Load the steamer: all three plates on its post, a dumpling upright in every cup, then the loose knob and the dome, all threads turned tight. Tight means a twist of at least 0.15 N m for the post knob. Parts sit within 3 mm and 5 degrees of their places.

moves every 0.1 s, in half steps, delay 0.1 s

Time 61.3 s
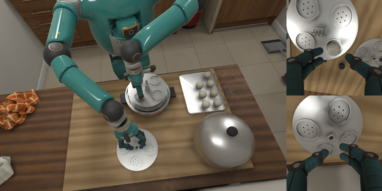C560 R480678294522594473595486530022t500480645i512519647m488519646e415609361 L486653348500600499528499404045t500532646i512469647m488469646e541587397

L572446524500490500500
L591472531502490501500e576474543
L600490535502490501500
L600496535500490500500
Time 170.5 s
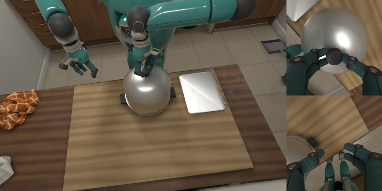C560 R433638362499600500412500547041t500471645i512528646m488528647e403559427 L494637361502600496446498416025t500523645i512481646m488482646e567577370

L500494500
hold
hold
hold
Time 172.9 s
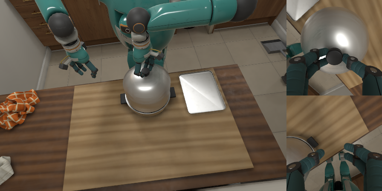C560 R433638362499600500412500547041t500471645i512528646m488528647e403559427 L494636360502600500446501416025t500523645i512481646m488482646e567578370

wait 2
L498498499
L498502499
L496506499
L498508499
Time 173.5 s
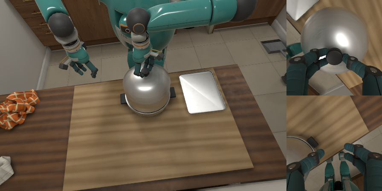C560 R433638362499600500412500547041t500471645i512528646m488528647e403559427 L494637360502600500446501416025t500523645i512481646m488482646e567578369

L500508500
L500508500
L500508500
L499508502
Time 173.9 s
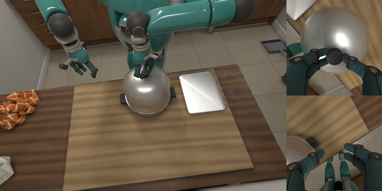C560 R433638362499600500412500547041t500471645i512528646m488528647e403559427 L494639360502600500446501416025t500523645i512481646m488482646e567579369

L499506502
hold
L500496500
hold
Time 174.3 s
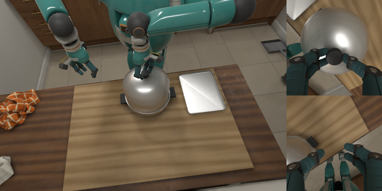C560 R433638362499600500412500547041t500471645i512528646m488528647e403559427 L494639360502600500446501416025t500523645i512481646m488482646e567579369

R500498500 L500498500
hold
hold
hold
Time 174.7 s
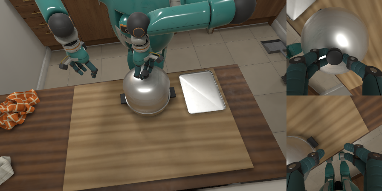C560 R433637362499600500412500547041t500471645i512528646m488528647e403559427 L494639360502600500446501416026t500524645i512480646m488481646e567579369

L500500500t500480493i500519492m500516494
Lt500493498i500507498m500506498
Lt500501500i500499500m500499500
Lt500502500i500498500m500498500
Lt500503500i500497500m500497500
Lt500504500i500496500m500496500
Lt500511500i500487500m500487500
Lt500508500i500489500
Lt500505500i500492500m500491500
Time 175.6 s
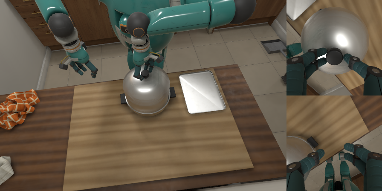C560 R433638362499600500412500547041t500471645i512528646m488528647e403559427 L494639360502600500446501416043t500532645i512472647m488473646e567579369

hold
L500498500
L500490500
L500476500
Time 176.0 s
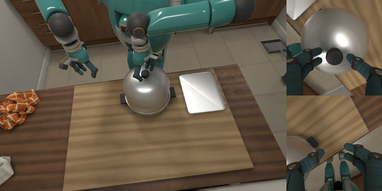C560 R433638362499600500412500547041t500471645i512528646m488528647e403559427 L494639360502600500446501416051t500535645i512467647m488467646e567579369

L501454503
L499436508
L496426528
L495428549
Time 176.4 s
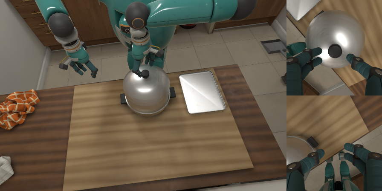C560 R433637362499600500412500547041t500471645i512528646m488528647e403559427 L494630361502600500446501416051t500535645i512467647m488467646e567576370

L494444564
L493464566e496470516
L496482550
L499494532
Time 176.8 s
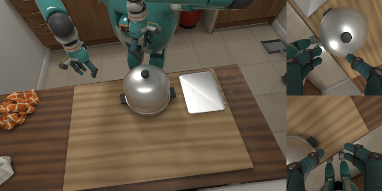C560 R433638362499600500412500547041t500471645i512528646m488528647e403559427 L493618373502600500445501416051t500535645i512467647m488467646e566570373

L499500515
hold
hold
hold
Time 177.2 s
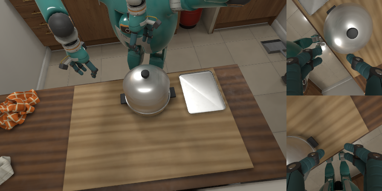C560 R433638362499600500412500547041t500471645i512528646m488528647e403559427 L493617378502600500446501416051t500535645i512467647m488467646e566568374

hold
hold
hold
hold
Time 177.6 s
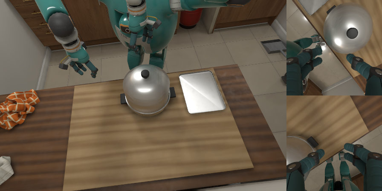C560 R433637362499600500412500547041t500471645i512528646m488528647e403559427 L493617378502600500446501416051t500535645i512467647m488467646e566568374

hold
hold
hold
hold
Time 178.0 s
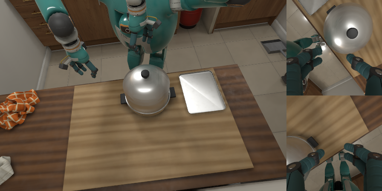C560 R433637362499600500412500547041t500471645i512528646m488528647e403559427 L493617378502600500446501416051t500535645i512467647m488467646e566568374

done
